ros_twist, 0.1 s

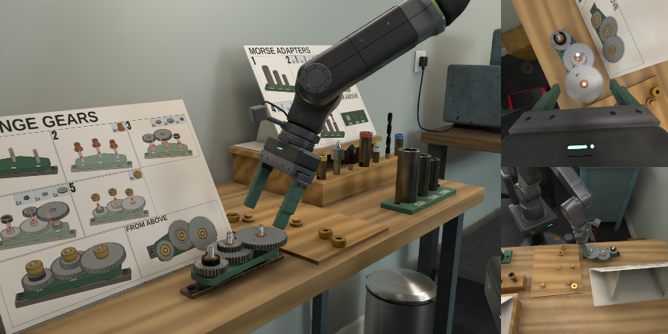R 568 102 87, 35 26 -90, 67 -74 4, 97. Camera 374 917 365, 25 -94 -23, -97 -26 0

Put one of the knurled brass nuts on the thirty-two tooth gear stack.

twist: {linear: {x: -0.050, y: -0.034, z: 0.014}, angular: {x: -0.26, y: -0.04, z: 0.72}}
gripper: {position: 0.057}
